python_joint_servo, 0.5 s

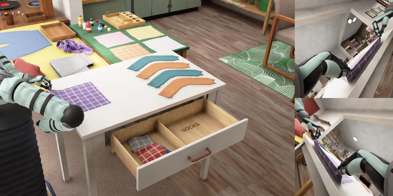R joints 59 59 -115 128 91 70 -72, 349 -79 890, 48 53 -70, 53 47 71, 0, tips 12 37 105, 19 40 105, 2 39 106. L joints 17 75 -71 130 -68 -47 141, 349 177 892, 56 -43 -71, -60 38 -71, 0, tips 13 -35 105, 20 -42 105, 4 -42 105. Torso joints 288. Base. Camera -39 -1422 1853, 46 70 -55, 84 -54 2
right.servo_j([1.033, 1.030, -2.004, 2.227, 1.594, 1.224, -1.253])
right.gripper.move(0.000)
right.move_thumb(0.012, 0.037, 0.105)
right.move_index(0.019, 0.040, 0.105)
right.move_middle(0.002, 0.039, 0.106)
left.servo_j([0.295, 1.309, -1.245, 2.266, -1.194, -0.822, 2.464])
left.gripper.move(0.000)
left.move_thumb(0.013, -0.035, 0.105)
left.move_index(0.020, -0.042, 0.105)
left.move_middle(0.004, -0.042, 0.105)
torso.move(0.288)
base.move(0.000, 0.000, 0.000)

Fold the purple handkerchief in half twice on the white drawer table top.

right.servo_j([1.318, 1.110, -2.033, 2.325, 1.997, 1.050, -1.108])
right.move_thumb(0.014, 0.055, 0.097)
right.move_index(0.016, 0.028, 0.099)
right.move_middle(0.004, 0.032, 0.102)
left.servo_j([0.538, 1.428, -1.222, 2.393, -0.590, -0.681, 2.183])
left.move_thumb(0.014, -0.055, 0.097)
left.move_index(0.016, -0.029, 0.100)
left.move_middle(0.004, -0.037, 0.103)
